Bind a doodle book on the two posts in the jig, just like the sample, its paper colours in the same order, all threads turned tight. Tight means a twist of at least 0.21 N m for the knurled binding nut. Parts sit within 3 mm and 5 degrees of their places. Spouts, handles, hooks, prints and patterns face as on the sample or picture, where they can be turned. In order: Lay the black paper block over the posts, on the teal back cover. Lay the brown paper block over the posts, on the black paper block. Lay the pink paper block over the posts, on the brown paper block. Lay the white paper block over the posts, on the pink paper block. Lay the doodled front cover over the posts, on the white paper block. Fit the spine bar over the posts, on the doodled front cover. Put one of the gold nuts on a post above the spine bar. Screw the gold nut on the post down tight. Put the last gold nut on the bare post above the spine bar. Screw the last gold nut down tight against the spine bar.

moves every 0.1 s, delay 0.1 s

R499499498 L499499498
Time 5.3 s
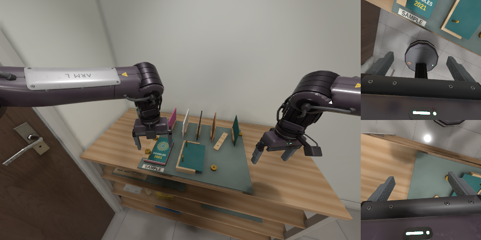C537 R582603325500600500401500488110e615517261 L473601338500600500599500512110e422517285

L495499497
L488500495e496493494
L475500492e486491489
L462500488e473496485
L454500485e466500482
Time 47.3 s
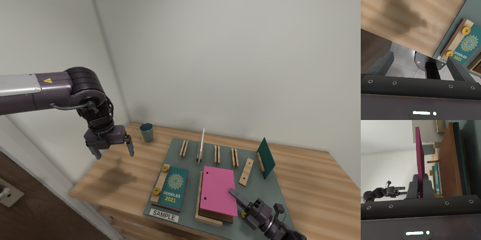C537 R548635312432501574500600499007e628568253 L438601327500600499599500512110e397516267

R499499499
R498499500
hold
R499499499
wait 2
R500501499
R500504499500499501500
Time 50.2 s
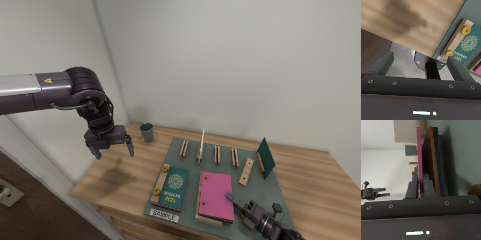C537 R548645312434518573520598494016e628567253 L438601327500600499599500512110e397516267

hold
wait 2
R503499504498500493500
R508499508497500486500
R512499511496500483500
R513500514496500482500
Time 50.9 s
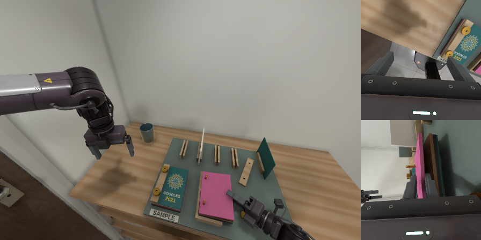C537 R551645316438532572536593490016e630560247 L438601327500600499599500512110e397516267

R514499516496500481500
R513499517496500481524
R513496516495500482500
R512490514495500482500
R508478513496500482500
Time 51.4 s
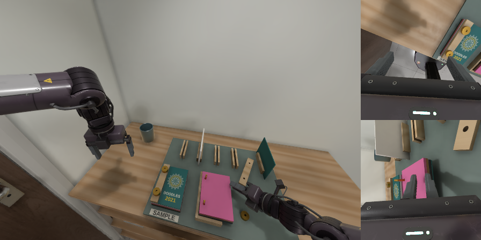C537 R558643325454556568566574484023e630552239 L438601327500600499599500512110e397516267

R502468514496499483500
R493469519496499483500
R484476525496500483500
R475484531496500483500
R471488535495500483500
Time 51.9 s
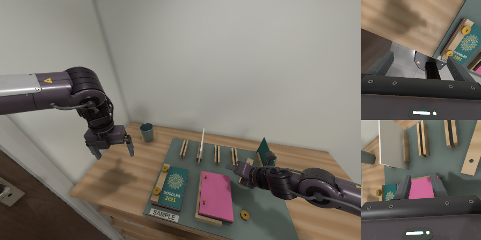C537 R553630338474572564585548480040e630557250 L438601328500600500599500512110e397516268

R468490537495500483500e472526589
R467490536496500483500e460516589
R467490534496500483500e448506583
R467490533496500483500e440496573
R469490531496499484500e437479561
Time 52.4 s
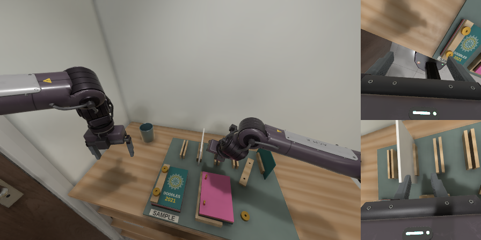C537 R535624358498581558596518478040e607563292 L438601327500600499599500512110e397515266

R473491527496499485500e440468546 Le502502503
R482492520497500489500e454472529
R488495512499500493500e468480517
R496500504e484490507
Re495497502
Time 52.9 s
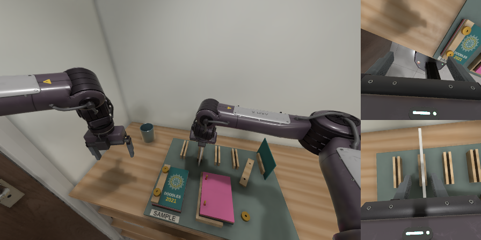C537 R526621368512582555598500478040e586550306 L438602327500600499599500512110e397516266

hold
hold
hold
hold
hold
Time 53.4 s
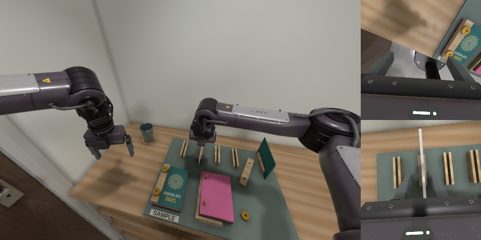C537 R526621368512582555598500479040e586550306 L438601327500600499599500512110e397516266

R501500498
hold
hold
hold
R501505503e497497501
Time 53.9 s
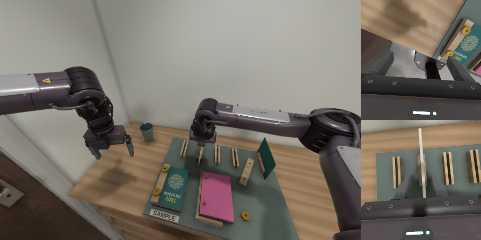C537 R526621368512582555598500479040e586550306 L438601327500600499599500512110e397516266

R503512507e496498502
R504518513e495503503
R504523515500500500500
R504521514
R503517510
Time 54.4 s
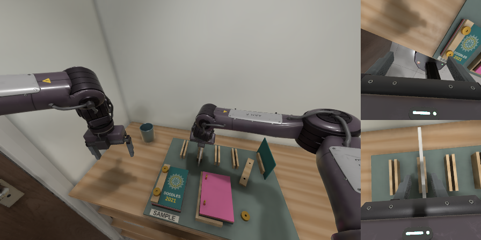C537 R528631375512583555598500478040e584552307 L438601327500600499599500512110e397516266

R502510506
R501506503
R501502501
hold
hold
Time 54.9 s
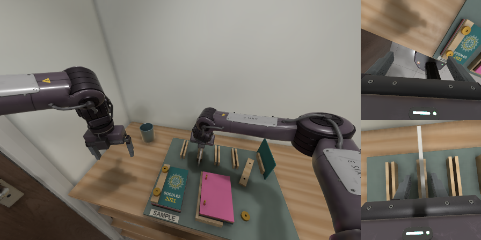C537 R529635377512583555598500478040e584554307 L438601327500600499599500512110e397516266

R500499499500500500460
hold
hold
hold
hold
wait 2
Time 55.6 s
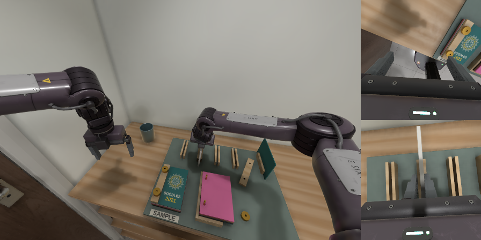C537 R529635378512583555598500478007e584554307 L438601327500600499599500512110e397516266

hold
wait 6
R500490497
R500480496
R500470494
R501466491501500502500
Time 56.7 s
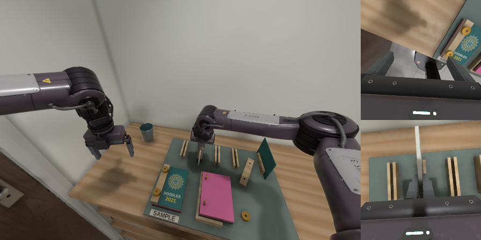C537 R529629377512583555598500478007e585551307 L438601327500600499599500512110e397516266

R503470486502500507500
R506480480502500512500
R509487476503500516500
R510491475504500518500
R510492474505500518500
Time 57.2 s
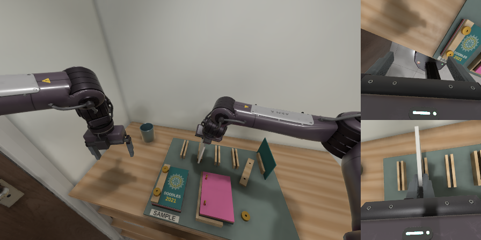C537 R531617367496581558596520479007e604551295 L438601327500600499599500512110e397516266

R510491473505500518500
R509491473504500519500
R509492473504500519500
R508493473504500518500
R508496474504500518500
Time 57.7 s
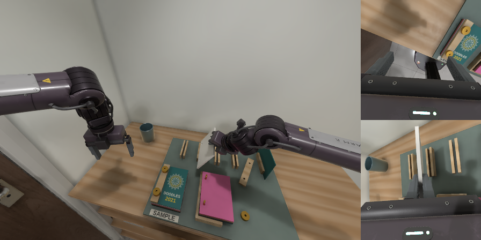C537 R536613353469570564582554481007e624556268 L438601327500600499599500512110e396516267

R507501474505499519500
R507505474505499519500
R507507474505500519500
R506508475505500519500
R506509476505500519500e501498474 Le502500502
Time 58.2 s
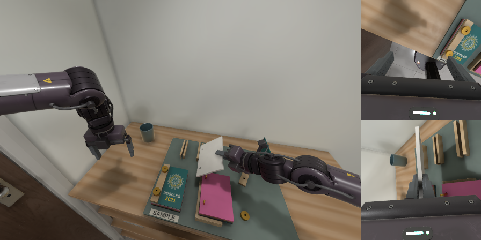C537 R541616340447550569558580487007e630556241 L438601327500600499599500512110e396516267

R506509476505500519500
R507508476505500519500
R508509475504500518500
R508509475504500518500
R507510475505500518500e501506523
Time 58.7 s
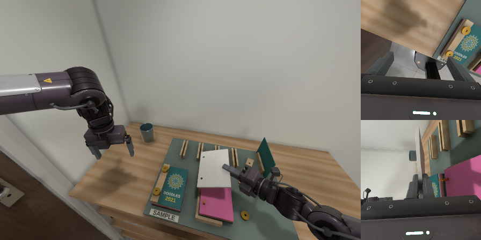C537 R545621327434524572527596493007e631555236 L438601327500600499599500512110e397516267

R506512476505500517500e499512532
R505514477504500515500
R503516480503501511500
R500519483502501506500e494523523
R498516489501500503500
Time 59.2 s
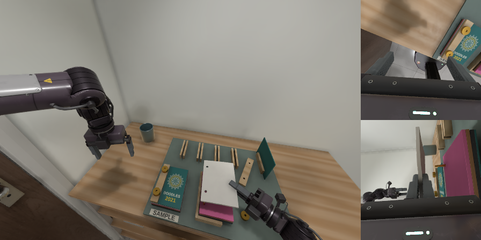C537 R548630315431502573502600499007e629564251 L438601327500600499599500512110e397516267

R498512492
hold
R499501498
R499500499
hold
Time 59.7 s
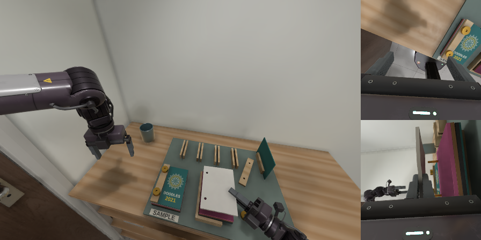C537 R548634312431500573500600500007e628568254 L438601327500600499599500512110e397516267

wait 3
R499499499
hold
hold
R499501499
R499503499500501500500
R499505499
R499505498
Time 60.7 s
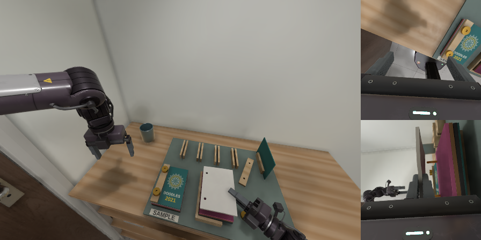C537 R548636312432500573500600499007e628569255 L438601327500600499599500512110e397516267

R499504498
R498502498
R499501498
R501501498
R500504499499500497500
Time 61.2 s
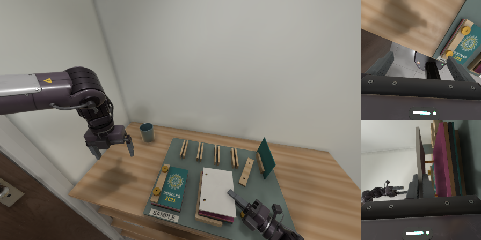C537 R548638312432500573500600500007e627571255 L438601327500600499599500512110e397516267

R499507499498500492500
R498508499497500489500
R498508499497500489500
R499507499498500491500
R500505499499500493500
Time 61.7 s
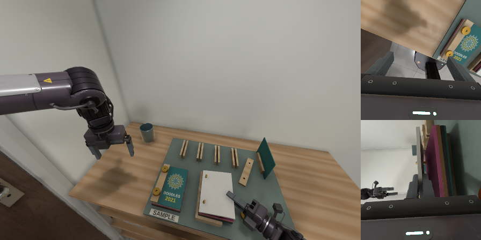C537 R548642312433514573516599495007e629566253 L438601327500600499599500512110e397516267

hold
hold
hold
R499500499500500500510
R499500499500500499509
hold
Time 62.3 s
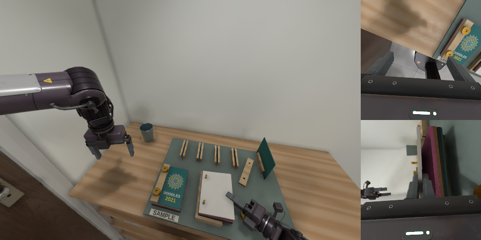C537 R548643312434518573520598495007e629565252 L438601327500600499599500512110e397516267

R499499499500500500500
hold
hold
hold
hold
R504499504498500493500
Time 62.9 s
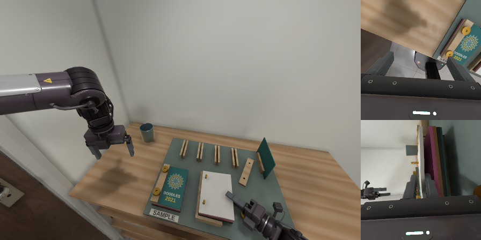C537 R547643312434518573521598494016e629565252 L438601327500600499599500512110e397516267

R509499509497500486500
R512498512496500483500
R513499513496500482500
R513499516496500481500
R513499517495500481524
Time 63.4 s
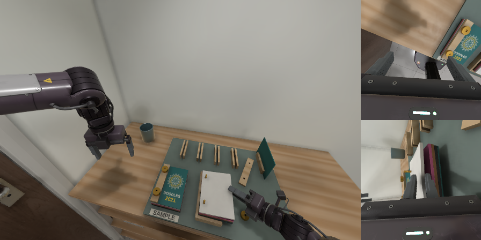C537 R554643320443542571549586488016e630554242 L438601328500600499599500512110e397516267

R514497515495499482500
R516492512494499482500
R521481510491498483500
R527472509489496485500
R533473511488496485500
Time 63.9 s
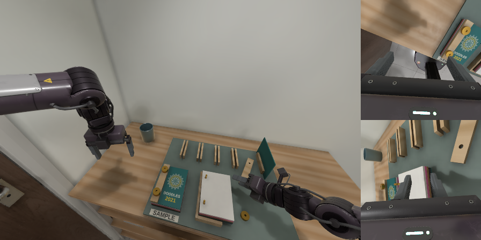C537 R565636327458567561575564481040e630547232 L438601327500600499599500512110e397516267

R536479516487496485500
R538484523487496486500
R540488528487496486500
R540489529487496486500
R539489528487496486500
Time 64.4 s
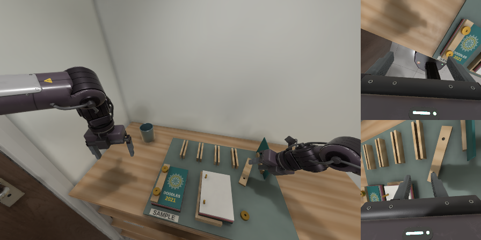C537 R586626341476588541590536475040e630552244 L438601328500600499599500512110e397516267

R539489527487496486500
R536489526487496486500
R526492519490497489500e487508547
R515496511493498493500e490496530
R512496508496498494500e491487522 Le502500502
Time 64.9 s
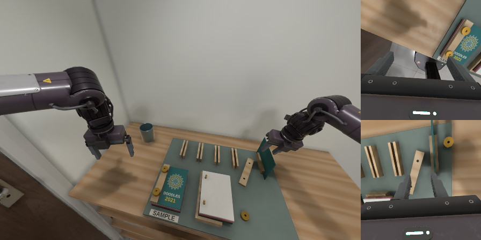C537 R604621353494597522596512476040e625558266 L438601327500600499599500512110e396516266

R511496507496498495500e491483521 Le502500502
R512495508496499495500e489482521
R513495509496499495500e489484520
R512495508497499495500e489487519
R507496505498499497500e492492513
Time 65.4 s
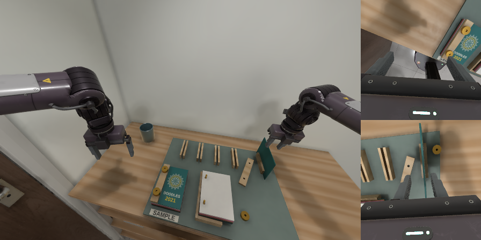C537 R611620358502599515598501478040e620549275 L438601327500600499599500512110e396515267

Re496496506
hold
hold
hold
hold
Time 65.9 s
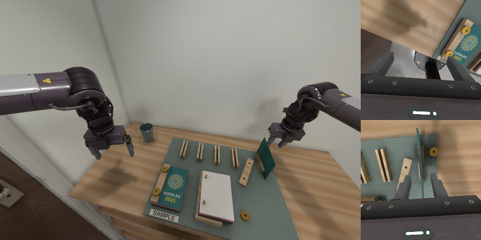C537 R611619358503599515598501479040e620549276 L438601327500600500599500512110e396515267

R499506500
R499514501e496496506
R500523502e495497508
R500527503e495499508
R499526502e495504509
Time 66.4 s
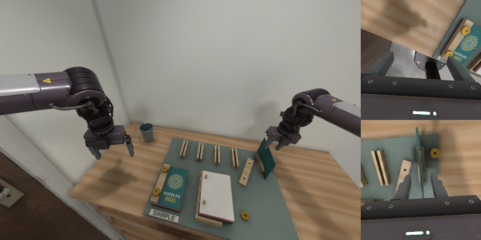C537 R612629360503599514598500478040e619548277 L438601327500600499599500512110e396515267

R499519502
R499513501
R500507499
R499503499
R499500498500501499500
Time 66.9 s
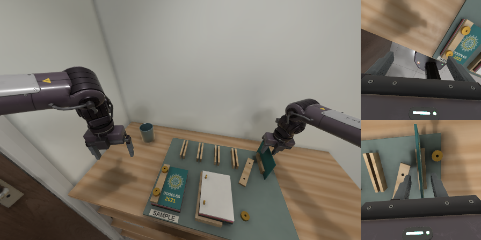C537 R612636361503599515598500478040e618550279 L438601327500600499599500512110e396515266

hold
R499498499500500500460
hold
hold
hold
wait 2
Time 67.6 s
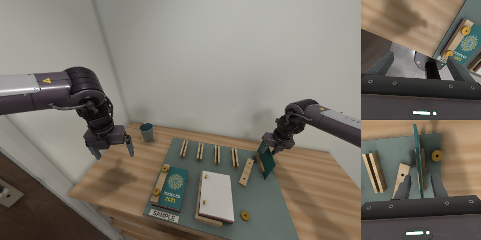C537 R612636361503599514598500478040e618550279 L438601327500600499599500512110e396515266

hold
hold
hold
hold
hold
hold
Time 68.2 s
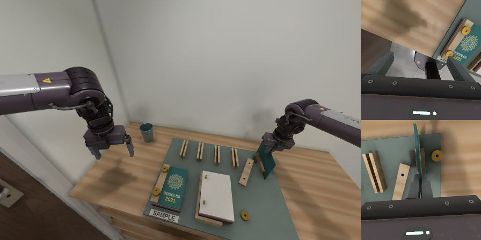C537 R612636361503599514598500478003e618550279 L438601327500600499599500512110e396515266

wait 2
R499484498
R498470497
R498468496
R498475495
R499486496
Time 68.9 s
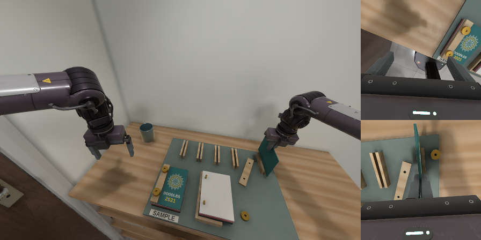C537 R611625360503599515598500478003e619547277 L438601327500600499599500512110e396515266

hold
hold
hold
R497495496501507504500
R494490492501513509500
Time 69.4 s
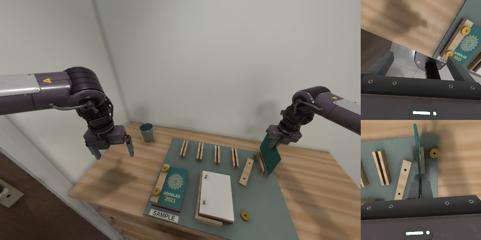C537 R611623360503599514597501477003e619547276 L438601327500600499599500512110e396515266

R493489490500515511500e503497494
R492491489499516511500e503495493
R491492488499516511500
R490493487499515511500
R489493486498515511500
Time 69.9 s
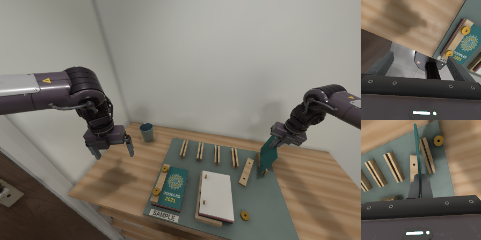C537 R608619355487598515584519449003e623547270 L438601327500600499599500512110e396515267

R488494485497515511500
R488494484497515511500
R488495484496515511500
R488495484496515511500
R488495484495515510500
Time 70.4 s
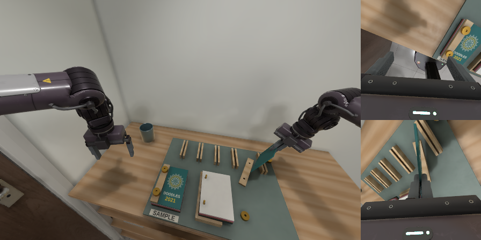C537 R602616347471595515561530426003e626551262 L438601327500600499599500512110e396515267

R488495485495514511500
R488495486495514511500
R489496486494514511500
R489496487493514511500
R489495488493513511500
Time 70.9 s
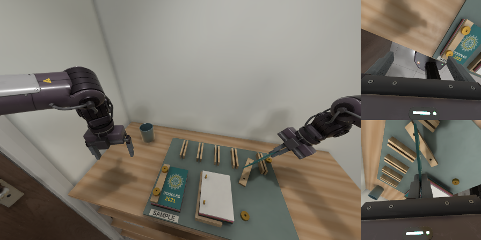C537 R596614340457589515531531410003e629554254 L438601327500600499599500512110e396515267

R490495487493513511500
R490496487492513511500
R490496487491513511500
R490496487491512511500
R490496488491512511500
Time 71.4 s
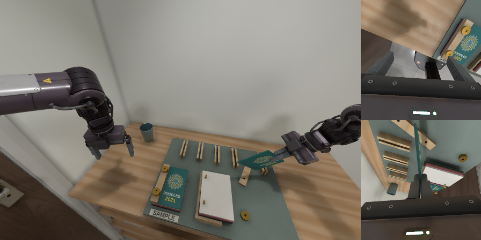C537 R591613333443581515502519402003e630557248 L438601327500600499599500512110e396515267

R489496488490512511500
R489496487490512511500
R489496488490511511500
R489496488489510511500
R488496488488510511500
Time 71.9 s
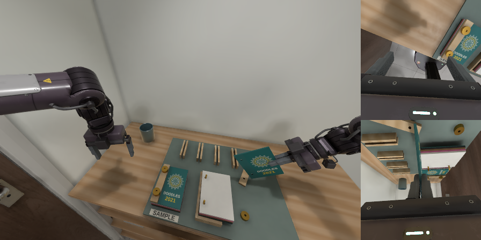C537 R586611328431570514478498403003e630560241 L438601327500600499599500512110e396515267

R488497489488510510500
R487497489488510510500
R485498489488509511500e499508493
R483499490488509511500
R480501491487508511500
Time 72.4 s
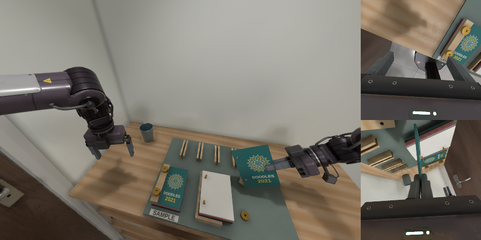C537 R579610322420559513464469412003e630563236 L438601327500600499599500512110e396516267

R477504491486508510500
R475505492486508510500
R475505492487507511500
R475506492486507511500
R476508493486506510500
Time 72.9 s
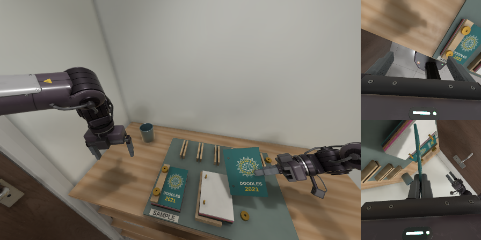C537 R566613318411545511461440430003e630566233 L438602327500600499599500512110e397516267

R478508494486506510500
R481508495485506510500e501493504
R483509495485505510500e503490508
R484511495485504510500e502490512
R485513496484504510500e502491516
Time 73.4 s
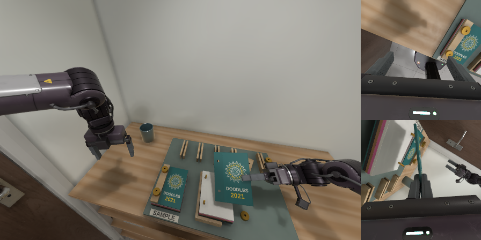C537 R555618316405531509468417454003e630563235 L438601327500600499599500512110e397515267

R487515496484503510500e501491521
R488517496484503510500e501493525
R489518497485503510500e500494531
R489521497484502509500
R491521498484502509500e492501542
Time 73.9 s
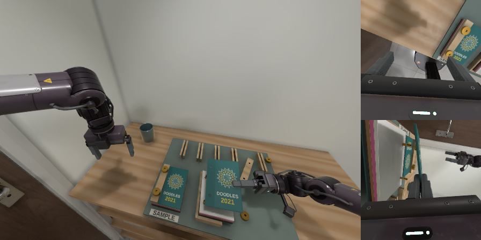C537 R549628314401515507484403484003e629560250 L438601327500600499599500512110e397516267

R492519498486501509500e491510539
R494512497491500506500
hold
R499498499500501501500
hold
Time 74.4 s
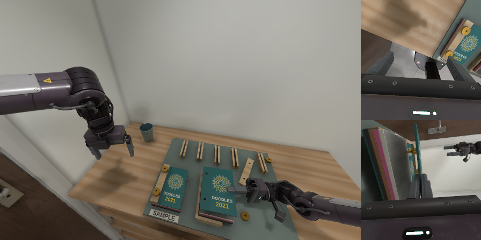C537 R546636313400507506493400502003e627563260 L438601327500600499599500512110e396515267

hold
R499503499
R499506499
R499505499
R500503499
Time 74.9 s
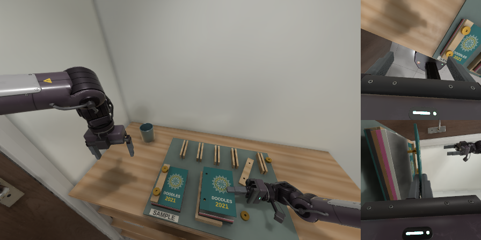C537 R546637313400506506494400502003e626564262 L438601327500600499599500512110e397515267

R499502498e500504499
Re501503497
R499500497
R500500498
R500502499500500498500
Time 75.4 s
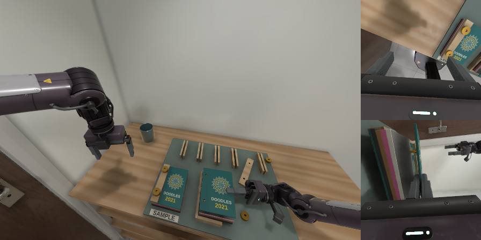C537 R546639313400506506494400502003e626565261 L438602327500600499599500512110e396516267

R499503500500500496500
R498505500499500494500e502497496
R498506499498500492500e503497491
R499504498498500493500
R499502498499500495500
